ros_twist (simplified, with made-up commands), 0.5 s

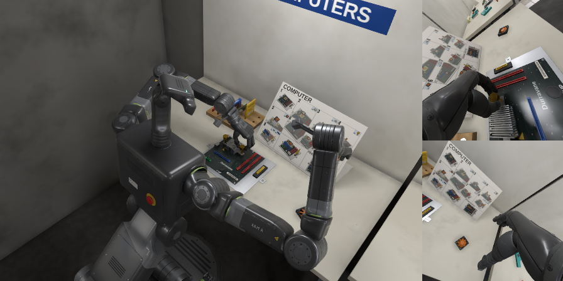R 341 -444 334, 0 0 -100, 100 0 0, 96, tips 15 -12 123, 21 106 124, 4 106 125, -13 107 122, -28 104 102. L 438 -48 67, 0 0 -100, -28 96 0, 18, tips 16 -30 124, 23 -62 125, 6 -63 125, -10 -42 56, -22 -42 51. Base. Camera -424 -666 1110, 53 49 -69, 69 -72 1

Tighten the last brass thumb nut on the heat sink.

right_twist: {linear: {x: -0.001, y: -0.001, z: 0.000}, angular: {x: 0.00, y: 0.00, z: 0.00}}
right_gripper: {position: 0.096}
right_thumb: {thumb_x: 0.000, thumb_y: 0.000, thumb_z: 0.000}
right_index: {index_x: 0.000, index_y: 0.000, index_z: 0.000}
right_middle: {middle_x: 0.000, middle_y: 0.000, middle_z: 0.000}
right_ring: {ring_x: 0.000, ring_y: 0.000, ring_z: 0.000}
right_little: {little_x: 0.000, little_y: 0.000, little_z: 0.000}
left_twist: {linear: {x: 0.000, y: 0.000, z: 0.000}, angular: {x: 0.00, y: 0.01, z: -1.67}}
left_gripper: {position: 0.003}
left_thumb: {thumb_x: -0.003, thumb_y: -0.001, thumb_z: -0.002}
left_index: {index_x: 0.000, index_y: 0.000, index_z: 0.000}
left_middle: {middle_x: 0.000, middle_y: -0.002, middle_z: 0.000}
left_ring: {ring_x: -0.002, ring_y: -0.002, ring_z: 0.000}
left_little: {little_x: 0.000, little_y: 0.000, little_z: 0.000}
cmd_vel: {linear: {x: 0.000, y: 0.000}, angular: {z: 0.000}}
